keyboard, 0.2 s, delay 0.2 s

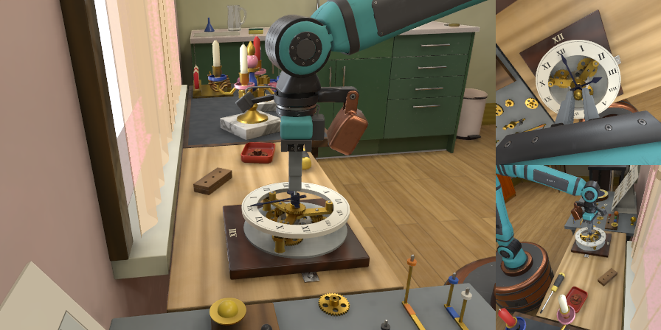R 72 302 636, 0 100 0, 9 0 100, 16. Camera 417, -1 39 92, 100 3 0

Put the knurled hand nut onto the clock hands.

> f3 x16
